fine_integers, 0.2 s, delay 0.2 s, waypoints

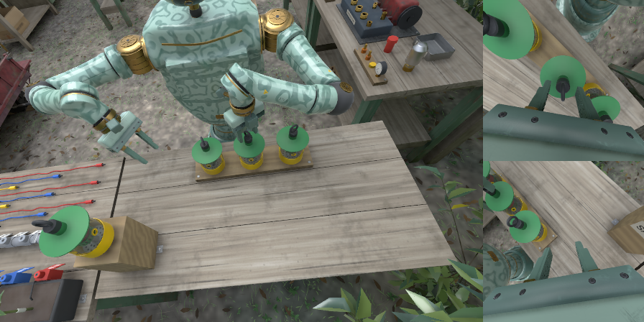R 432 -201 1059, 23 41 -88, 87 -50 0, 46. L 375 101 1008, -1 -1 -100, -50 87 0, 48. Base. Camera 814 117 1581, -51 -7 -86, 8 99 -12
43193,-20071,105873,-24505,-14158,-6085,4574,37462,10118,100819,8041,-30261,40,4808,0,0,0

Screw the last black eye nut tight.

43172,-20102,105805,-24501,-14145,-6085,4574,37553,10105,100877,15387,-27279,-35,4882,-7,-18,1
